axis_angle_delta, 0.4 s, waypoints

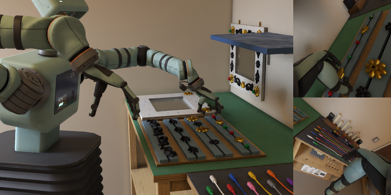R 398 -394 263, 0 0 -100, 100 0 0, 81, tips 13 -10 103, 18 89 104, 3 90 105. L 580 265 65, 1 0 -100, -100 2 -1, 22, tips 13 -15 90, 14 -64 91, 5 -36 62. Base. Camera 638 -1148 495, -21 95 -24, 98 21 -3

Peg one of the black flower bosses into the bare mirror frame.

right position: 0.0 -0.1 0.0; rotation: 0.99 -0.06 0.11 0.1
left position: 2.0 -15.3 -0.4; rotation: 0.06 0.19 -0.98 0.5; gripper: 2.4; thumb: 0.0 0.1 0.0; index: 0.0 -0.1 0.0; middle: 0.0 0.0 0.0
base: 0.0 0.0 0.0
